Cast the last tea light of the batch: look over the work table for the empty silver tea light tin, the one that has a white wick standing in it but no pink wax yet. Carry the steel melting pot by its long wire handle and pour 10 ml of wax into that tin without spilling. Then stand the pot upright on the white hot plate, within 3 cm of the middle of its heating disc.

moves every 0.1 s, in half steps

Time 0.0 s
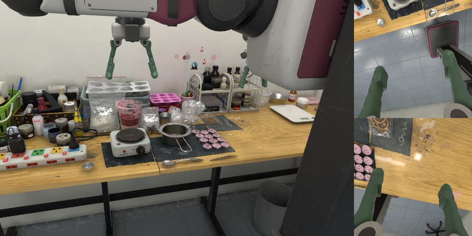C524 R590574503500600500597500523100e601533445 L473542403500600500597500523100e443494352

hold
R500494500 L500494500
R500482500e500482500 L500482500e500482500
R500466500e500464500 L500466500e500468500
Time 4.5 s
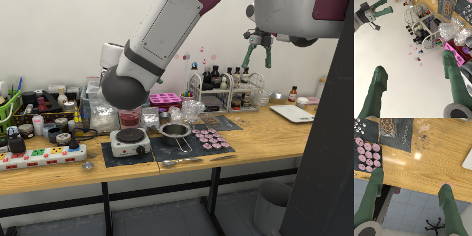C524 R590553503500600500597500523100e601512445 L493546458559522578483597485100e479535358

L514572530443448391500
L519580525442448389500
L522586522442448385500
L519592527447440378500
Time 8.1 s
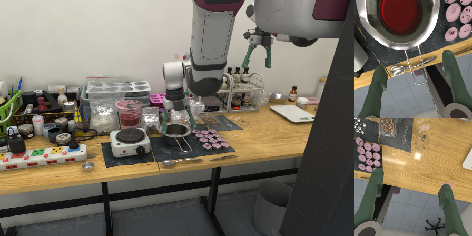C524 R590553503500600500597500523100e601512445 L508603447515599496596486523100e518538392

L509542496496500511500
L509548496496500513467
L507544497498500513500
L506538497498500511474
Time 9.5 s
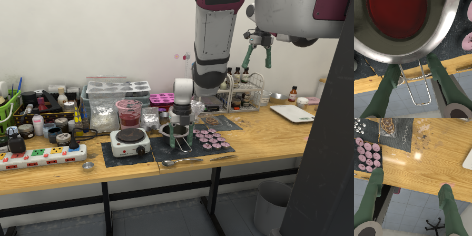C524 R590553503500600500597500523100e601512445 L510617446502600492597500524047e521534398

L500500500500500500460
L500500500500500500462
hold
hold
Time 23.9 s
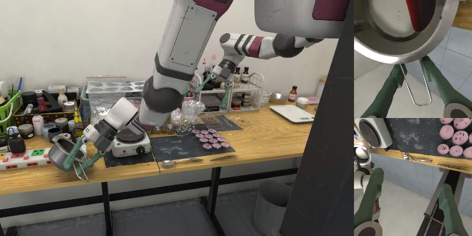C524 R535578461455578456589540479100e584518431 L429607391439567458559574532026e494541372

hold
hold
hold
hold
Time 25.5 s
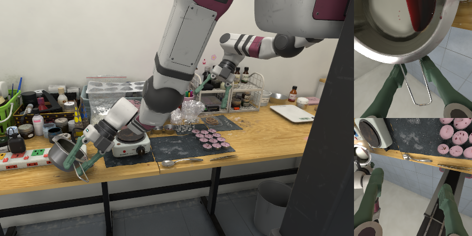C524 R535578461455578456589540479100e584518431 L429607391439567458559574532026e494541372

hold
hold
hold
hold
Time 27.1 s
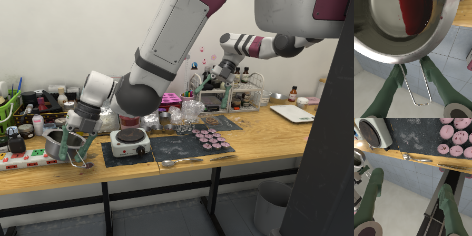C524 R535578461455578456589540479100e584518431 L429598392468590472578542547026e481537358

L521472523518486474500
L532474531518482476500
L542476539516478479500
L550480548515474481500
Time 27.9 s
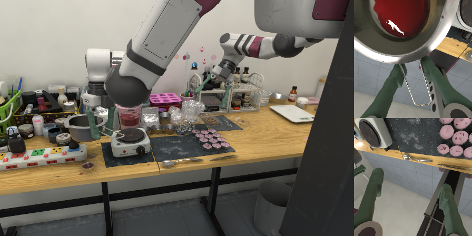C524 R535578461455578456589540479100e584518431 L447590410500599488565509576026e478535364

L571496574507468497500
L569500573507468497500
L567504573507470497500
L567508575506472497500
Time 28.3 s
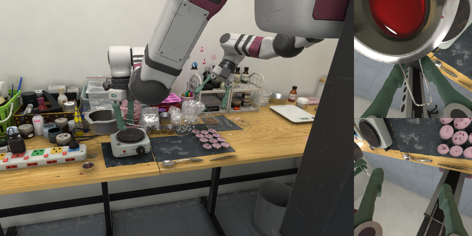C524 R535578461455578456589540479100e584518431 L464590429506600494542503591026e488538376

L564512571504472499500
L557516565504476501500
L549522556504480499500
L534528540502486500500
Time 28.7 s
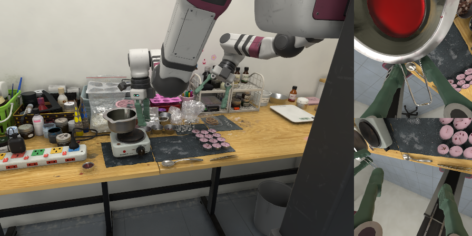C524 R535578461455578456589540479100e584518431 L477594443508600497524501597026e498537388

L521530525502492502500
L510526512502496502500
L505522503
hold
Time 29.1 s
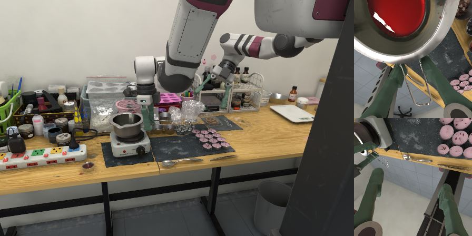C524 R535578461455578456589540479100e584518431 L480600447508600498520500598027e501536392

L502502500
hold
hold
L500500500500500500524
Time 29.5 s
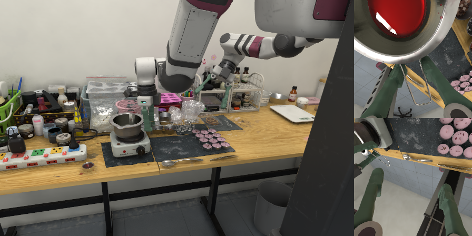C524 R535578461455578456589540479100e584518431 L480600447508600499520500598026e501536392

hold
hold
hold
hold
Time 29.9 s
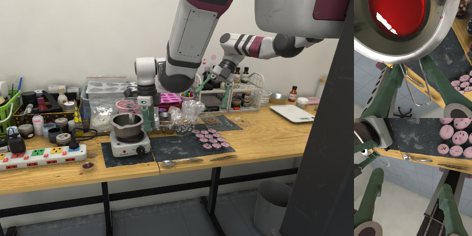C524 R535578461455578456589540479100e584518431 L480600447508600499520500598034e501536392

hold
hold
hold
L500492500502500500515
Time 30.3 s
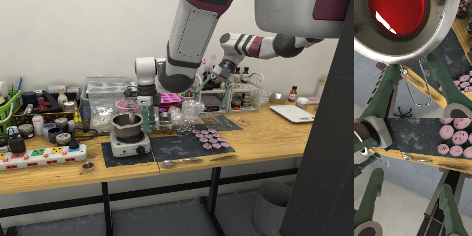C524 R535578461455578456589540479100e584518431 L480600447508600499520500598051e501536392

L502476500506500499500
L506460499510500498527
L508446500515500495500
L510438500517500495538
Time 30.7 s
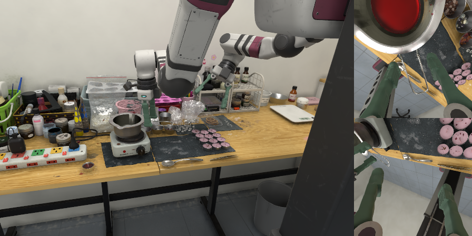C524 R535578461455578456589540479100e584518431 L481592447509599506520492598053e501538387

L512440500516500497500
L512448500512500498540
L512458500509500496500
L508472500506500497500
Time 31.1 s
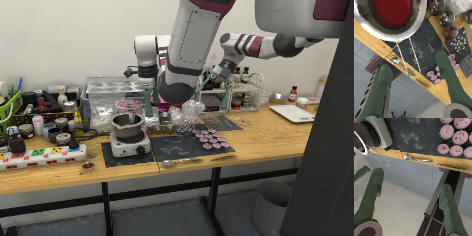C524 R535578461455578456589540479100e584518431 L484580447511598517520481596086e501540382

hold
hold
hold
hold
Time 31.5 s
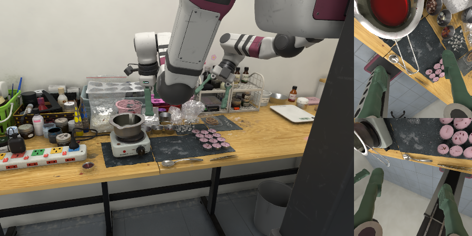C524 R535578461455578456589540479100e584518431 L484579447512598517520481596100e500540382

hold
hold
L500498500502500500500
hold
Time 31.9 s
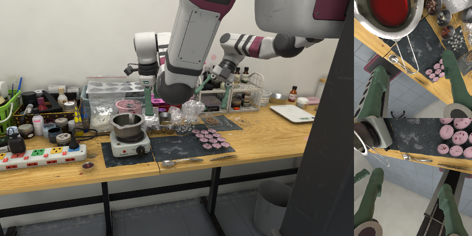C524 R535578461455578456589540479100e584518431 L484579447512598518520480596100e500540382

L500500498
hold
hold
hold
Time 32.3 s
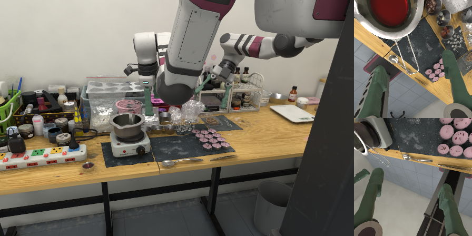C524 R535578461455578456589540479100e584518431 L484579447512598518520480596100e500540382

hold
hold
hold
hold
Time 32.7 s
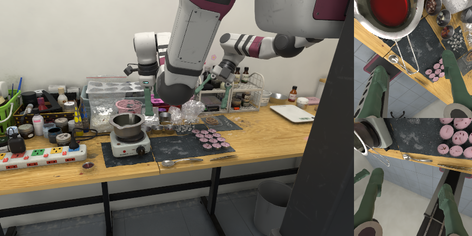C524 R535578461455578456589540479100e584518431 L484579447512598518520480596100e500540382

hold
hold
hold
hold
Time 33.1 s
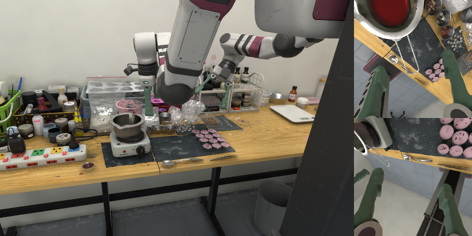C524 R535578461455578456589540479100e584518431 L484579447512598518520480596100e500540382

done
